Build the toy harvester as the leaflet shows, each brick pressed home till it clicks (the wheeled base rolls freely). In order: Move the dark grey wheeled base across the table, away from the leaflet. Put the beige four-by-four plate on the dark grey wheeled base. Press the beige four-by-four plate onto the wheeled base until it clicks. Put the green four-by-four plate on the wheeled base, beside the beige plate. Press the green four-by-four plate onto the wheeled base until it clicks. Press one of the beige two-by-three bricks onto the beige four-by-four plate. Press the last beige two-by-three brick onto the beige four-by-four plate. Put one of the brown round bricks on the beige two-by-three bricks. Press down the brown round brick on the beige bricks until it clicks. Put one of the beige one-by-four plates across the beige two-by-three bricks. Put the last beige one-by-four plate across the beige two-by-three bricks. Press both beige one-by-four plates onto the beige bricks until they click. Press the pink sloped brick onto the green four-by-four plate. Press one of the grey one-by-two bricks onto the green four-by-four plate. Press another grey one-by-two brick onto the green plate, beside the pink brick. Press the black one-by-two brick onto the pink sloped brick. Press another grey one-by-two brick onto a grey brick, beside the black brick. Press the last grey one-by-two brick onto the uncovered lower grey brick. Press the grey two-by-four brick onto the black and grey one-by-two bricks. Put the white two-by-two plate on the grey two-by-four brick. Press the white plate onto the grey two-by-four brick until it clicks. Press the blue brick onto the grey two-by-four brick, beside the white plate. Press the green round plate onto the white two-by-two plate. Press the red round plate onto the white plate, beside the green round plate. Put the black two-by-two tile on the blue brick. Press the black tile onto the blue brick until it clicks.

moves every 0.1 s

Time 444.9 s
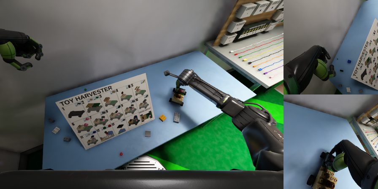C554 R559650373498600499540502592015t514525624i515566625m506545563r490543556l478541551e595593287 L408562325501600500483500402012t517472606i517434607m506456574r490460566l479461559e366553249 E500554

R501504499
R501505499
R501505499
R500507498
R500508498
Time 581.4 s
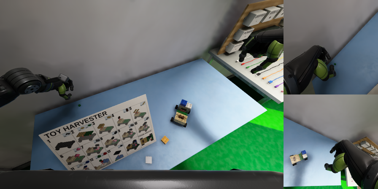C554 R587561326500600500483500598027t515517624i515576625m506543574r490541566l479539560e631552250 L407615333506600497517496402012t517472606i517434608m506456574r490460566l478461560e365560246 E500554

L464537501501492502500
L473543508501492503500
L482547514501492503500
L489549518501493502500
L493549520501494502500e513537521
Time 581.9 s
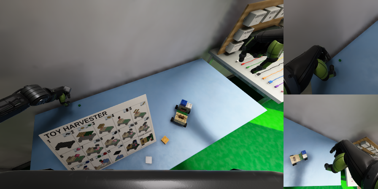C554 R588561326500600500483500598027t515517624i515576625m506543574r490541566l479539560e631552250 L394636337503600499530498405012t517472606i517434608m506456574r490460566l478461560e367569248 E500554

R500499499 L495546519501495502500
L496541517501496502500
L497534512501497502500
L499525507
L500515503
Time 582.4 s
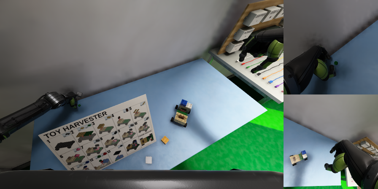C554 R587561325500600500483500598027t515517624i515576625m506543574r490541566l479539560e631552250 L391659346500600500537500407012t517472606i517434608m506456574r490460566l478461560e374583255 E500554

hold
hold
hold
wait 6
L501499500
hold
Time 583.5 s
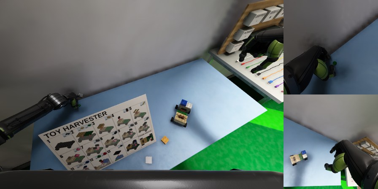C554 R587561326500600500483500598027t515517624i515576625m506543574r490541566l479539560e631552250 L391661346500600500538500407012t517472606i517434608m506456574r490460566l478461560e375585256 E500554

hold
hold
L500500499
L500503500
L500507500
L500512500
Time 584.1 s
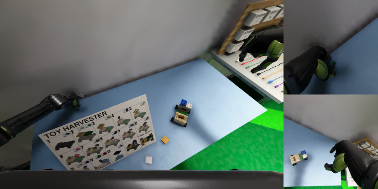C554 R587561326500600500483500598027t515517624i515576625m506543574r490541566l479539560e631552250 L391663347500600500538500407012t517472606i517434608m506456574r490460566l478461560e376586256 E500554

L500513500
L500511499
L500507499
L500504499
L500503499
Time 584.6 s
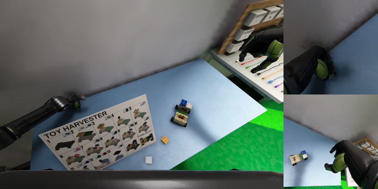C554 R587561326500600500483500598027t515517624i515576625m506543574r490541566l479539560e631552250 L391667347500600500538500407012t517472606i518435607m506456574r490460566l478461560e377589257 E500554

hold
L500501498
hold
hold
hold
L500498499t500495500i500504501
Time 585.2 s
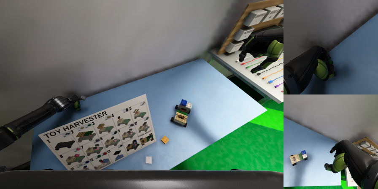C554 R587561326500600500483500598027t515517624i515576625m506543574r490541566l479539560e631552250 L391667347500600500538500407012t517472606i518434607m506456574r490460566l478461560e377589257 E500554

L500495499
L500495499i501505500
Lt500498500i501505500
Li501505500
Lt500498500i500505500
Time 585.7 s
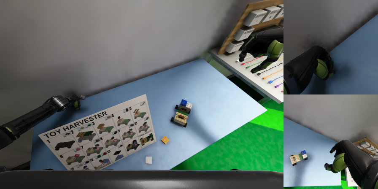C554 R587561326500600500483500598027t515517624i515576625m506543574r490541566l479539560e631552250 L391666347500600500538500407004t517467606i518440608m506456574r490460566l478461560e377588257 E500554

Lt500502499i500501499
Lt500499498i500502498m500500499r500500499l500500499
Lt501496497i501504497m500500497r500500497l501500497
Lt501496498
Lt500496499i501505498m500500497r500500497
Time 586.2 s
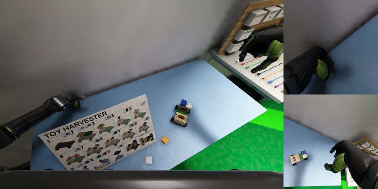C554 R587561326500600500483500598027t515517624i515576625m506543574r490541566l479539560e631552250 L391666347500600500538500407004t518467606i518441608m506456572r490460564l479461557e377588257 E500554

Lm500500497r500500497l501500497
Lm500500497r500500497
Lm500500497r500500497
L500498499m500500497r500500497l500500498
L500489498
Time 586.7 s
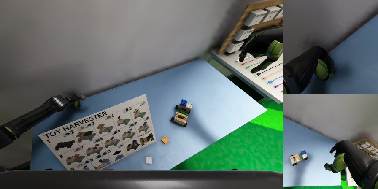C554 R587561326500600500483500598027t515517624i515576625m506543574r490541566l479539560e631552250 L391666347500600500538500407003t518467607i518442608m506456567r491460560l479461554e377588257 E500554

L500476497m500500497r500499497l500499498
L500462493
L500452489
L500447487t500496497m500499498r499499499l500499499
L500446486
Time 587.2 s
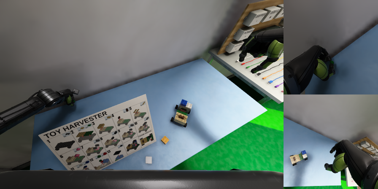C554 R587561325500600500483500598027t515517624i515576625m506543574r490541566l479539560e631552250 L391646343500600501538501407004t518467607i518442608m506456564r490459557l479460552e370576252 E500554

L500446486
L500446485499500499500r500498499l500499499
L499446485
L499446485
L500446485
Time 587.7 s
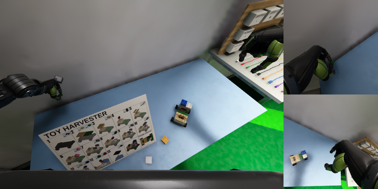C554 R587561326500600500483500598027t515517624i515576625m506543574r490541566l479539560e631552250 L391617335500600500538500407004t518467606i518442608m506455563r490457556l478458551e365558244 E500554

L500446485
L500448486
L500452487
L500461489
L500471492
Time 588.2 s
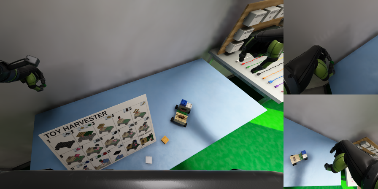C554 R587561326500600500483500598027t515517624i515576625m506543574r490541566l479539560e631552250 L391592328500600500537500407004t518467606i518441608m506455563r490457556l478458551e364546237 E500554

L500484495
hold
hold
hold
hold
hold
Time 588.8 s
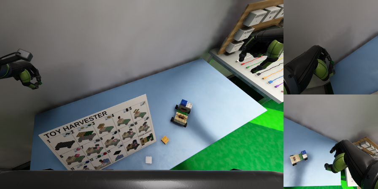C554 R587561326500600500483500598027t515517624i515576625m506543574r490541566l479539560e631552250 L391588327500600500537500407004t518467606i518441608m506455563r490457556l478458551e364545236 E500554

B498496503
B495489507
B491481511
B486473516
B483465520
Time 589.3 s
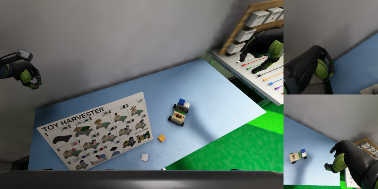C554 R588561325500600500483500598027t515517624i515576625m506543574r490541566l479539560e633552248 L392589326501600499537499407004t518467606i518441608m506455563r490457556l478458551e366544235 E500554

B480458525
B478452528
B475447531
B473443533
B472440535
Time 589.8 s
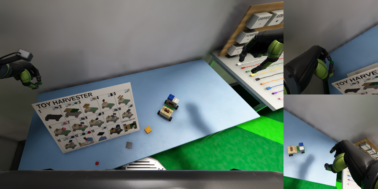C554 R588561326500600500483500598027t515517624i515576625m506543574r490541566l479539560e629552250 L391588327500600500537500407004t518467606i518441608m506455563r490457556l478458551e362545239 E500554

B471438537
B471437537
B471436537
B471437537
B472440536
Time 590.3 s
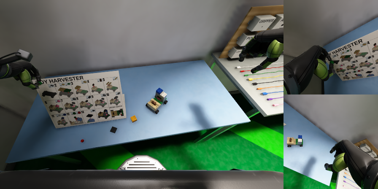C554 R587561326500600500483500598027t515517624i515576625m506543574r490541566l479539560e628552250 L391588327500600500537500407004t518467606i518441608m506455563r490457556l478458551e361545240 E500554

B473443534
B475447531
B478452528
B481458525
B483465521
